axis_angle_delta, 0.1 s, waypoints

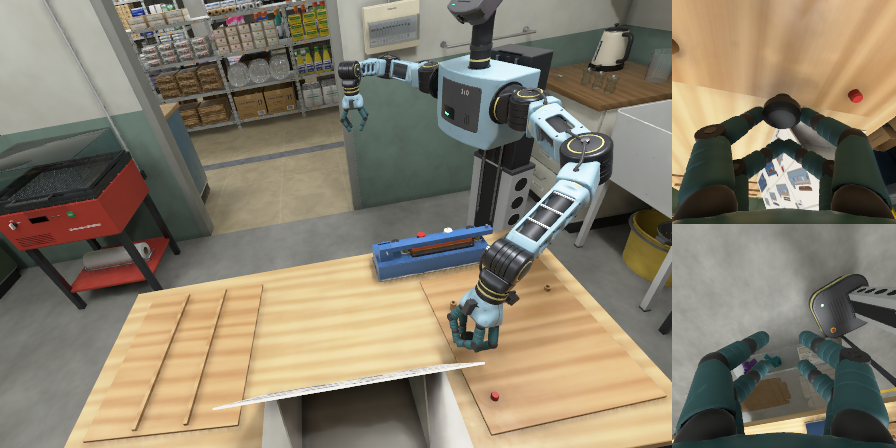R 363 -339 237, 0 0 -100, -87 50 0, 30, tips 19 -23 131, 19 23 131, -19 24 131, -19 -24 131. L 517 595 77, 34 0 -94, 0 100 0, 32, tips 18 22 130, 19 -26 132, -19 -5 125, -19 5 125. Base. Camera 851 947 770, -20 -78 -60, -93 35 -14

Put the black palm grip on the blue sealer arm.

right position: 0.0 -0.1 0.0; rotation: 0.13 -0.30 -0.95 0.2; gripper: 3.0; index: 0.0 0.1 -0.1; middle: 0.0 0.0 0.0
left position: 0.0 0.0 5.6; rotation: -0.35 0.27 -0.90 0.3; gripper: 1.8; thumb: 0.0 -3.2 -1.6; index: 0.0 4.9 -3.0; middle: 0.0 2.4 -1.7; ring: 0.0 -2.4 -1.7
base: 0.0 0.0 0.0
